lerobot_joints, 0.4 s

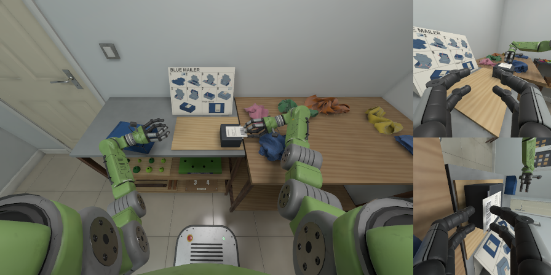R joints 25 44 19 26 114 -144 -47, 613 -227 945, -1 87 -50, 0 50 87, 26, tips 18 -21 147, 18 22 147, -18 22 147, -18 -22 146. L joints 33 3 35 59 128 -114 47, 586 223 1008, 50 -87 0, -87 -50 4, 42, tips 19 29 146, 18 -29 147, -18 -29 147, -18 29 147. Torso joints 697. Base. Camera 109 0 1536, 61 1 -79, 1 -100 0
{"right_j1.pos": 24.9, "right_j2.pos": 43.8, "right_j3.pos": 19.0, "right_j4.pos": 25.9, "right_j5.pos": 113.9, "right_j6.pos": -144.1, "right_j7.pos": -47.4, "right_grip.pos": 21, "right_thumb_x.pos": 18.0, "right_thumb_y.pos": -20.6, "right_thumb_z.pos": 147.0, "right_index_x.pos": 18.4, "right_index_y.pos": 21.9, "right_index_z.pos": 146.5, "right_middle_x.pos": -18.4, "right_middle_y.pos": 21.9, "right_middle_z.pos": 146.8, "right_ring_x.pos": -18.4, "right_ring_y.pos": -21.8, "right_ring_z.pos": 146.4, "left_j1.pos": 32.8, "left_j2.pos": 3.3, "left_j3.pos": 35.3, "left_j4.pos": 58.9, "left_j5.pos": 127.8, "left_j6.pos": -113.7, "left_j7.pos": 47.3, "left_grip.pos": 33, "left_thumb_x.pos": 18.6, "left_thumb_y.pos": 28.6, "left_thumb_z.pos": 146.5, "left_index_x.pos": 18.4, "left_index_y.pos": -29.3, "left_index_z.pos": 147.0, "left_middle_x.pos": -18.4, "left_middle_y.pos": -29.3, "left_middle_z.pos": 146.5, "left_ring_x.pos": -18.4, "left_ring_y.pos": 28.7, "left_ring_z.pos": 146.7, "t1.pos": 696.7, "forward.pos": 0.0, "left.pos": 0.0, "turn_left.pos": 0.0}

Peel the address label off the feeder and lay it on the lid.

{"right_j1.pos": 23.8, "right_j2.pos": 41.1, "right_j3.pos": 21.6, "right_j4.pos": 27.2, "right_j5.pos": 114.4, "right_j6.pos": -143.8, "right_j7.pos": -45.9, "right_grip.pos": 8, "right_thumb_x.pos": 18.0, "right_thumb_y.pos": -11.1, "right_thumb_z.pos": 147.0, "right_index_x.pos": 18.4, "right_index_y.pos": 14.3, "right_index_z.pos": 146.6, "right_middle_x.pos": -18.4, "right_middle_y.pos": 13.8, "right_middle_z.pos": 146.8, "right_ring_x.pos": -18.4, "right_ring_y.pos": -14.5, "right_ring_z.pos": 146.4, "left_j1.pos": 32.8, "left_j2.pos": 3.3, "left_j3.pos": 35.3, "left_j4.pos": 58.9, "left_j5.pos": 127.8, "left_j6.pos": -113.7, "left_j7.pos": 47.3, "left_grip.pos": 34, "left_thumb_x.pos": 18.6, "left_thumb_y.pos": 28.8, "left_thumb_z.pos": 146.2, "left_index_x.pos": 18.4, "left_index_y.pos": -29.3, "left_index_z.pos": 147.0, "left_middle_x.pos": -18.4, "left_middle_y.pos": -29.2, "left_middle_z.pos": 146.6, "left_ring_x.pos": -18.4, "left_ring_y.pos": 28.9, "left_ring_z.pos": 146.7, "t1.pos": 696.7, "forward.pos": 0.0, "left.pos": -0.1, "turn_left.pos": 0.0}
